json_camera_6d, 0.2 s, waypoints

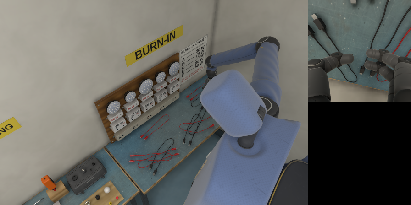R 487 -78 1876, 22 59 78, -79 -36 50, 25, tips 0 -24 159, 15 23 161, -15 23 160. Base. Camera 1424, -8 -68 -73
{"arm": {"position": [0.487, -0.078, 1.876], "rotation": [-0.570, 0.726, -0.385, -0.791, -0.359, 0.495], "gripper": 0.025, "thumb": [0.000, -0.024, 0.159], "index": [0.015, 0.023, 0.161], "middle": [-0.015, 0.023, 0.160]}, "base": [0.000, 0.000, 0.000]}

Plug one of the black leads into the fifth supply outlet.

{"arm": {"position": [0.494, -0.121, 1.916], "rotation": [-0.563, 0.744, -0.359, -0.789, -0.356, 0.500], "gripper": 0.025, "thumb": [0.000, -0.025, 0.159], "index": [0.015, 0.023, 0.160], "middle": [-0.015, 0.023, 0.160]}, "base": [0.000, 0.000, 0.000]}
